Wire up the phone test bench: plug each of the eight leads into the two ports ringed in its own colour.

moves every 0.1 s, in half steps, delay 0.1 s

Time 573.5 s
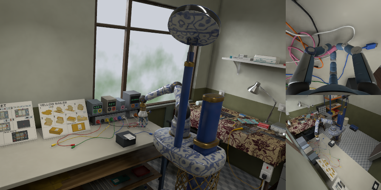C515 R518697710507600498521496402015t500486647i515509646m487507646e582597691

R503500500500462500500t500502499i500499500m502498499
R503500500501464501500m501498499
R501498501501464501500i501500500
R501498501500464500500t500502499m501499500e508508503
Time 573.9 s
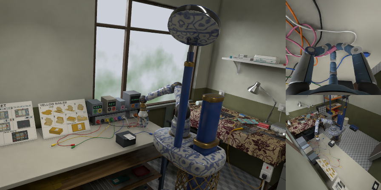C515 R518697710506600499547496412015t500485647i515509646m487507646e583598691

R501500501500464500500m502499499
R503500500500464500500t500503498i499499499m503498498
R503500500500462500500i496498498m504498498
R503500500500462500500
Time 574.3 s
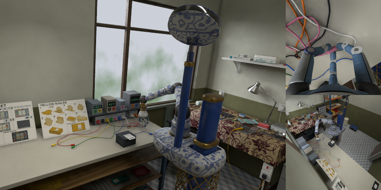C515 R519697710507600501569496428015t500486646i515509646m487507646e584599691

R503500500500468500500i497498499
R501500501501472501500t500503499i497498499m505498498
R500508500499480501500
R500516500499488501500
